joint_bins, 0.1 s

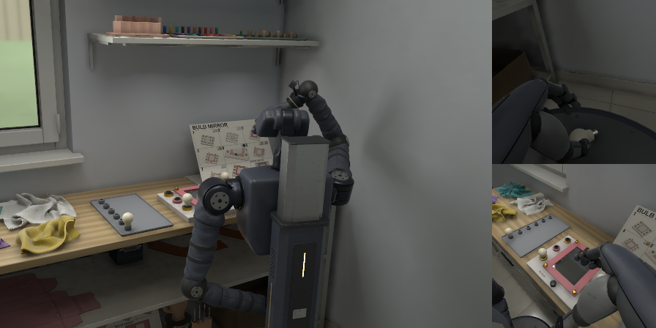R joints 104 28 -33 113 -68 97 -109, 288 -28 1096, -33 38 -87, 76 65 0, 96, tips 15 -12 123, 21 106 124, 4 106 125, -13 107 122, -28 104 102. L joints -2 16 -90 86 -39 -26 90, 79 -153 341, -27 -46 -85, -79 61 -8, 46, tips 15 -16 124, 24 -77 126, 6 -77 125, -10 -40 66, -21 -39 59. Torso joints 435. Base. Camera -1414 618 1503, 91 -30 -28, -30 -95 5

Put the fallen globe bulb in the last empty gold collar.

128 128 128 128 128 128 128 255 128 128 128 128 128 128 128 128 128 128 128 128 128 128 128 127 128 131 124 124 133 130 127 128 128 128 128 127 128 128 127 128 128 128 128 128 128 128 128 128 128 128
